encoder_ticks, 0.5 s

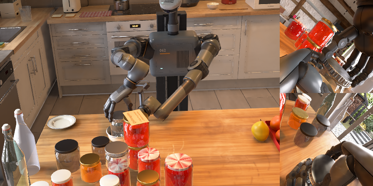R joints 92 40 -62 34 -133 97 -106, 744 -285 129, -2 0 -100, 37 -93 0, 77, tips 23 3 125, 28 96 126, 6 96 124, -17 92 121. L joints 87 -2 -106 31 -26 -26 -136, 743 -286 91, 40 -91 -13, -92 -38 -10, 80, tips 17 2 124, 28 -95 125, 6 -95 125, -17 -92 121. Torso joints 564. Camera 2186 -158 910, -91 -2 -42, -1 100 -4
3098,2499,1346,2437,534,3157,844,77,23,3,125,28,96,126,6,96,124,-17,92,121,3042,2028,846,2405,1753,1753,497,80,17,2,124,28,-95,125,6,-95,125,-17,-92,121,564

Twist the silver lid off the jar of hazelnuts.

3055,2588,1362,2577,585,3087,735,62,14,40,120,27,76,127,6,81,123,-17,92,121,3043,2035,844,2407,1728,1761,522,65,17,-38,121,27,-71,125,5,-83,124,-17,-85,121,564
